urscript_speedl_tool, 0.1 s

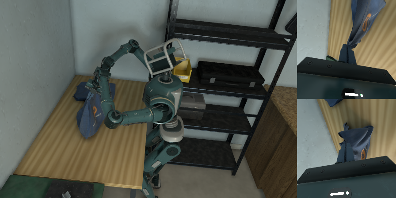R -285 904 1507, -42 90 11, 90 43 -6, 3. L -296 879 1288, -43 89 11, 90 44 -4, 2. Base. Camera 2025, 5 55 83, 100 -9 0

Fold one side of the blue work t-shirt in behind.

speedl(in_tool([0.005, 0.136, -0.059, -0.27, 0.09, -0.02]), a=5) # right
rq_move(251) # right
speedl(in_tool([0.011, 0.146, -0.068, -0.26, -0.02, -0.01]), a=5) # left
rq_move(255) # left
set_base([0.000, 0.000, 0.00])
